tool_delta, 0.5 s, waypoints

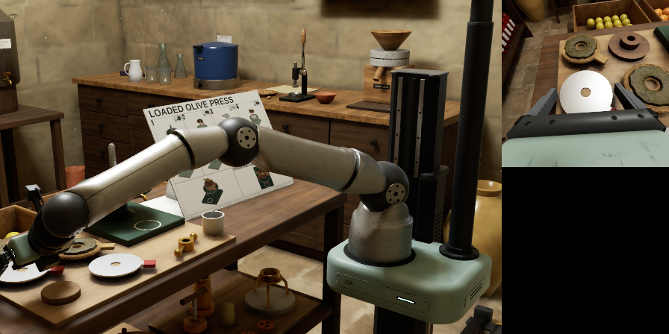R -447 507 1084, -58 65 50, 65 0 76, 110. Base. Camera 548, 0 28 96, 100 1 0

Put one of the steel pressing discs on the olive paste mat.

R499500505500500500460
